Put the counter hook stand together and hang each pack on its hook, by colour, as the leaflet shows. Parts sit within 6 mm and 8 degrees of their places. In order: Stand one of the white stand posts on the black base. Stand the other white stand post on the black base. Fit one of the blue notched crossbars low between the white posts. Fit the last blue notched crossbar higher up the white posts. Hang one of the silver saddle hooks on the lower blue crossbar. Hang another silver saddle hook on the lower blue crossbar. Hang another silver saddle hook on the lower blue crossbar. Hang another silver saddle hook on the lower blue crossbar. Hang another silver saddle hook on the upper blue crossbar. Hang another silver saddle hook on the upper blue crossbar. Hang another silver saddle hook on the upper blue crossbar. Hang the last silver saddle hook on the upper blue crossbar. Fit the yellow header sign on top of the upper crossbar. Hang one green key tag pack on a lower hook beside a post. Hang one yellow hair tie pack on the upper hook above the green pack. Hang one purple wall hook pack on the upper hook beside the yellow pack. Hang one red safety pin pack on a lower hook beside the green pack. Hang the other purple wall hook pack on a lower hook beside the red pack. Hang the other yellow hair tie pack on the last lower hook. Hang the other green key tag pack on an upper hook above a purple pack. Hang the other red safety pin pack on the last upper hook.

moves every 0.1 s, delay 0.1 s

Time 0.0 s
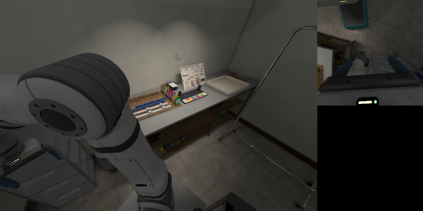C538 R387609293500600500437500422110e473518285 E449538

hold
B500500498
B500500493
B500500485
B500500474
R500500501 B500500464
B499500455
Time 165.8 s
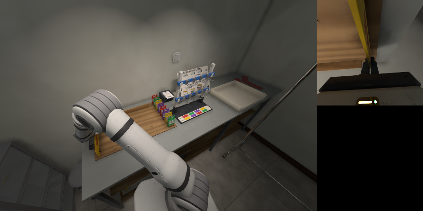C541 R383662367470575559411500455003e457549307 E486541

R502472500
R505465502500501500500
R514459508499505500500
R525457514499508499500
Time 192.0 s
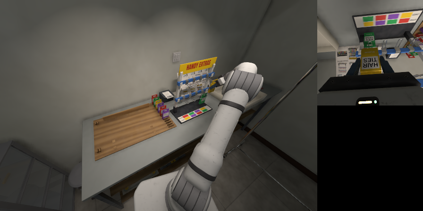C541 R606611438472582550412499452057e570546334 E486541

R495500504
R497500505
R498499505
R497500505
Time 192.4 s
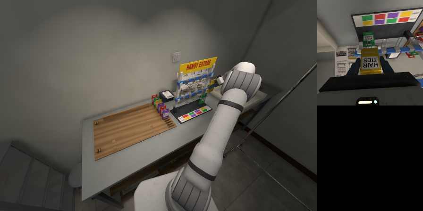C541 R604611440472583549412499452057e569546335 E486541

R497501505
R498502505
R498502505
R497501505
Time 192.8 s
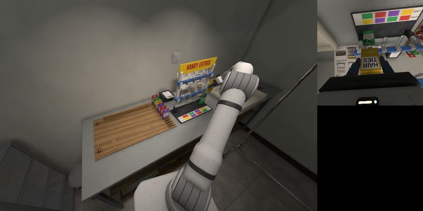C541 R604612442472583549412499452057e569548337 E486541

R497500505
R498500505
R498500505
R497500505
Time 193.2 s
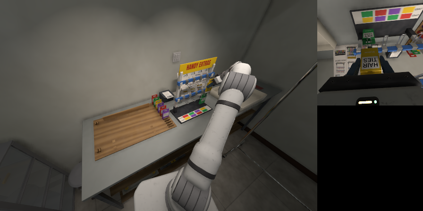C541 R602612444472583549412499452057e569549338 E486541

R497500505
R497501505
R498501505
R498501505
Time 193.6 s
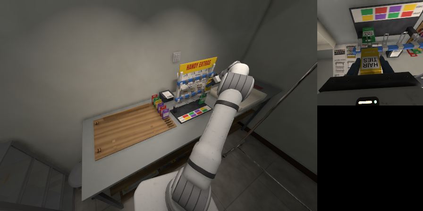C541 R601612446472583549412499452057e569550340 E486541

R498502504
R498502503
hold
hold
